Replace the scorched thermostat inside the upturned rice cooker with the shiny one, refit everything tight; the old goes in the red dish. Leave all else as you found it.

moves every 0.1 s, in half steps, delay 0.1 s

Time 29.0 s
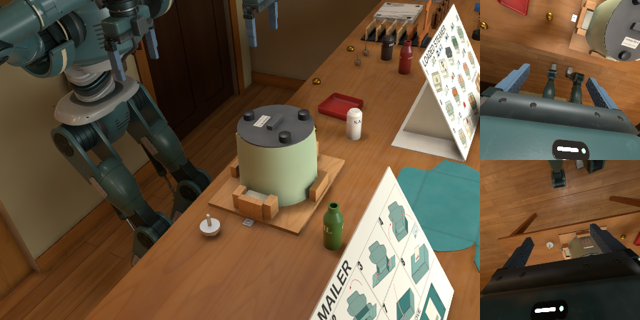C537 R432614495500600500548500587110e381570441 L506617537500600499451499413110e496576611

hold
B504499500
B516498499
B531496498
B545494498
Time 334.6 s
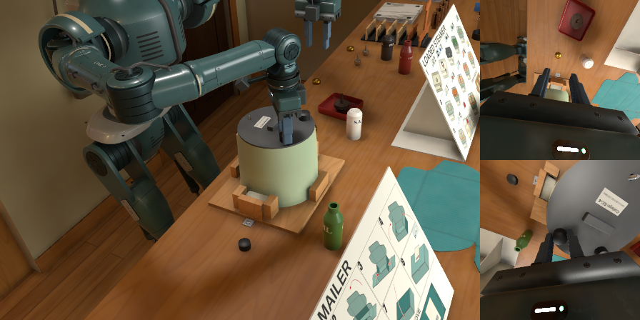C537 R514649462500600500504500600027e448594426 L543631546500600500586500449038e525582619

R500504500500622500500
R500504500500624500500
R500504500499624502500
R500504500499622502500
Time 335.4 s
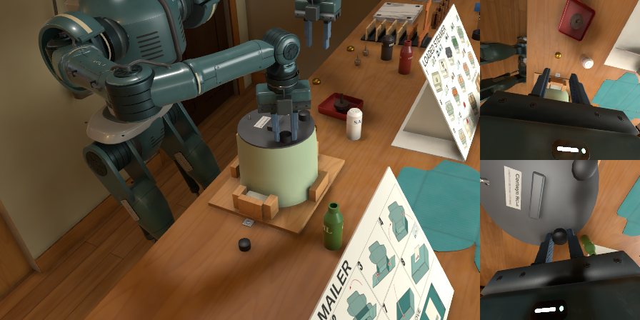C537 R514649462500600500598500478027e448593426 L543631546500600500586500449038e525582619

R498504499500624500500
R498504499499624502500e498494499
R498504499502622501500
R500504500502624501500
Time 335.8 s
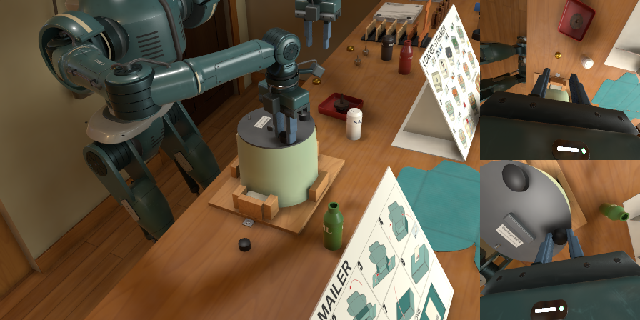C537 R514649462501600500545499411027e448592425 L543631546500600500586500449038e525582619

R500504500501624503500
R500504500501624503500
R500504500502624501500e501488503
R500504500502622501500
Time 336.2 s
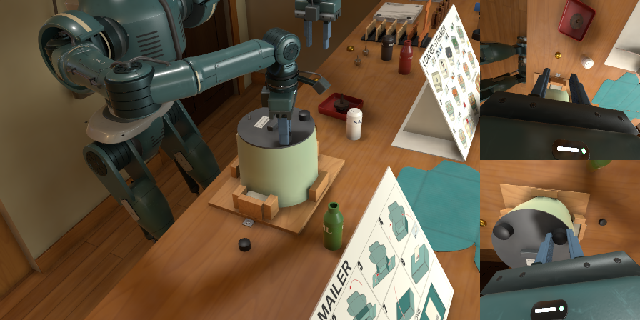C537 R514649462500600499460500409027e448591426 L543631546500600500586500449038e525582619

R499504502502624501500
R499504502502624501500
R499504502502622501500
R499504502502624501500
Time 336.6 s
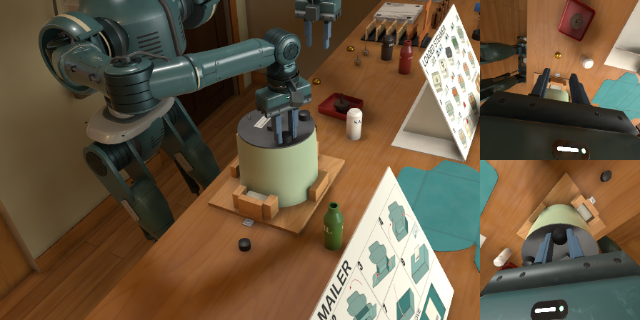C537 R514649462500600499407500463027e448590426 L543631546500600500586500449038e525582619

R499504502502624501500
R500504500502624501500
R500504500502616501500
R500504500500574500500
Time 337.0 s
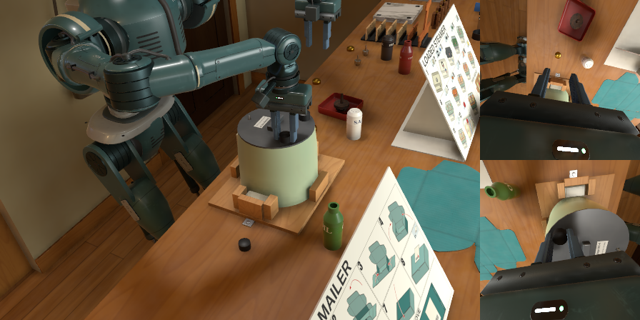C537 R514649462500600500417500556027e448589426 L543631546500600500586500449038e525582619

hold
R499504502500506500500
hold
hold
R500504500500496500511
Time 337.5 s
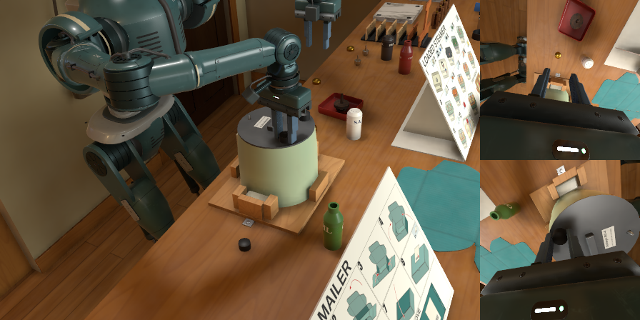C537 R514649462500600500425500566027e448588426 L543631546500600500586500449038e525582619

R500502500500486500500
R500502500500446500500
R500498500501404498500
R500498500501382498500
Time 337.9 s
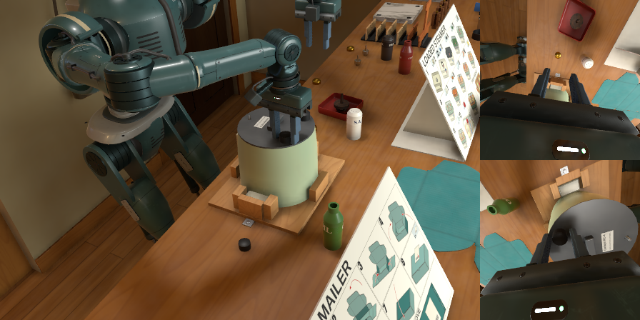C537 R514649462500600500415500552038e448589426 L543631546500600500586500449038e525582619

R500500500500378500500
R500500500500378500500e502502501
R500500500500378500500
R500500500498376499500
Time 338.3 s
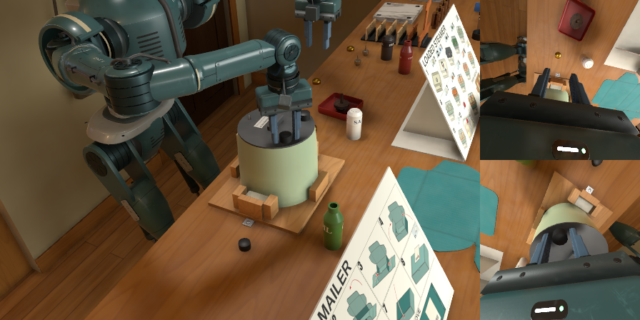C537 R514649462500600500409500458038e448590426 L543631546500600500586500449038e525582619

R500502500498378499500
R500500500500378500500
R500498500500378500500
R500500500500378500500
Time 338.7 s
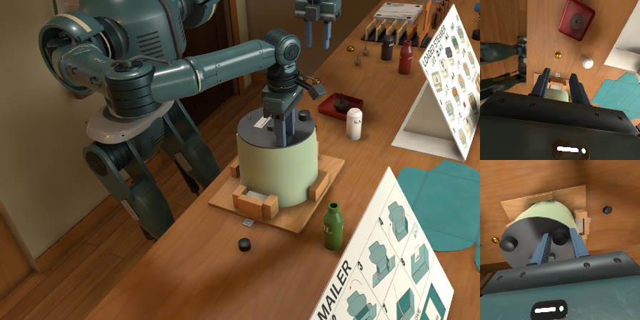C537 R514649462500600500475500403038e448592426 L543631546500600500586500449038e525582619

R500502500500376500500e500500500
R501500498500378500500
R500498500500376500500
R500500500500378500500
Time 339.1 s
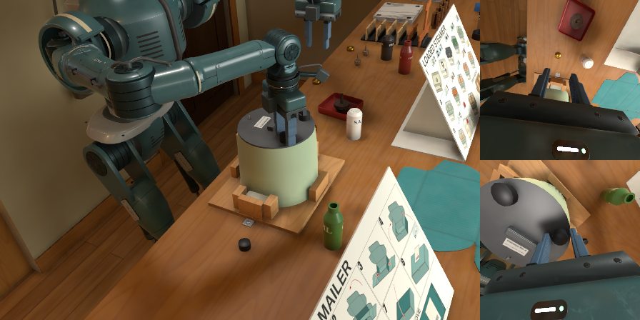C537 R514649462500600499561500420038e448592426 L543631546500600500586500449038e525582619

R500500500500378500500
R500500500500378500500
R500500500500378500500
R500502500500378500500
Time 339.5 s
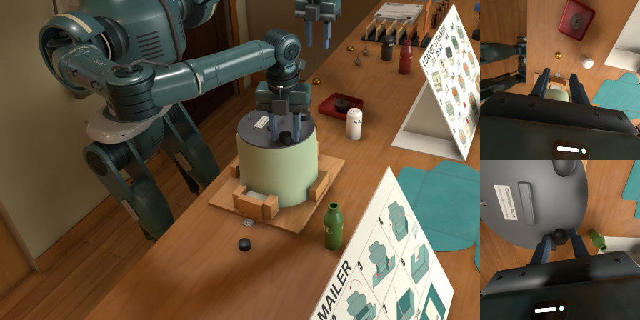C537 R514649462500600500599500486038e448593426 L543631546500600500586500449038e525582619

R500500500500376500500
R500500500500378500500e500500500
R500500500500386500500
R500500500500426500500
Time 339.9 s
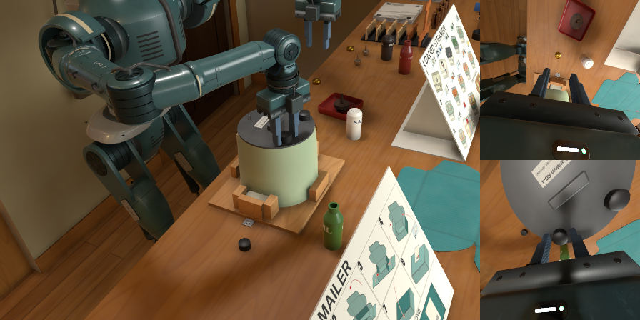C537 R514649462500600500573500568038e448594426 L543631546500600500586500449038e525582619

hold
R500500500500496500500
hold
R500500500500502500462
R500500500500504500500
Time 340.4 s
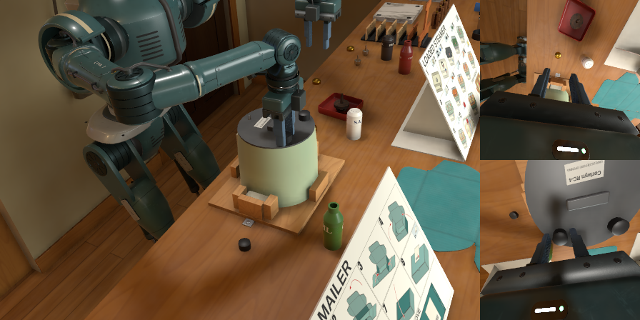C537 R514649462500600500547500588038e448595426 L543631546500600500586500449038e525582619

R500500500500514500500
R501500498500554500500
R501500498500598500500
R501500498500618500500
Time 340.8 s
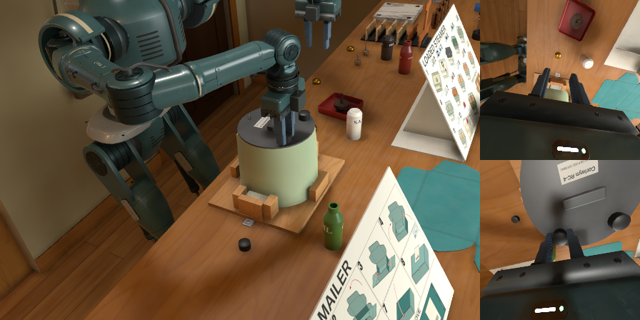C537 R514649462500600500562500579027e448595425 L543631546500600500586500449038e525582619

R500500500500624500500e498492499
R500500500500622500500
R500500500500622500500
R501500498502622501500
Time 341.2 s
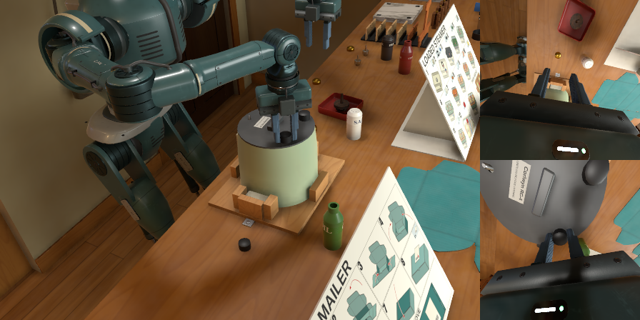C537 R514649462500600500600500492027e448593426 L543631546500600500586500449038e525582619

R500500500502624501500
R500500500502624501500
R500500500502624501500e498490499
R500500500502624501500
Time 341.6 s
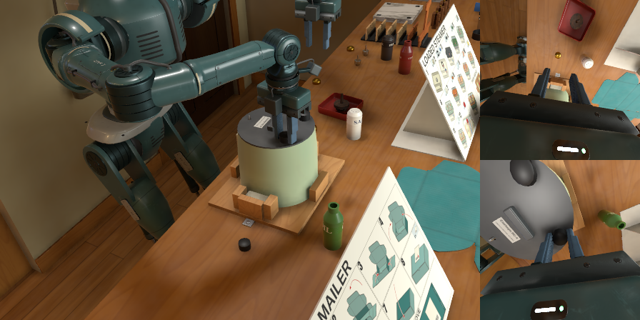C537 R514649462500600500565500424027e448593426 L543631546500600500586500449038e525582619

R500500500502622501500
R500500500502622501500
R500500500502622501500
R500500500502624501500
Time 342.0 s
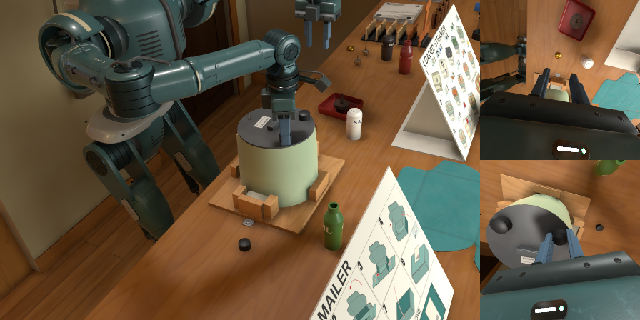C537 R514649462500600499482499402027e448592426 L543631546500600500586500449038e525581619

R500500500502622501500
R500500500502624501500e499488502
R500500500502622501500
R500500500500622500500
